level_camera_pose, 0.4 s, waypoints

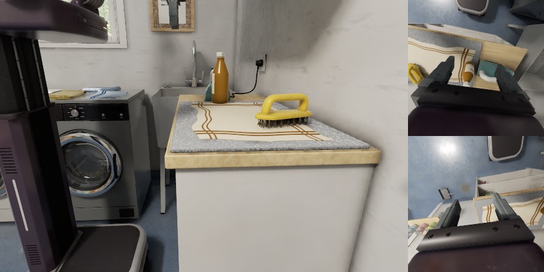R -244 -153 469, 1 100 -2, -7 2 100, 75. L -114 -139 978, 2 100 0, -7 0 100, 94. Camera 1064, 0 30 95, 100 0 0
R439462367501600498493502600075 L472465494502600500493500600094

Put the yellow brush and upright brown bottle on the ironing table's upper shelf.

R471479376536592483491522597075 L480481495534594495499506600094
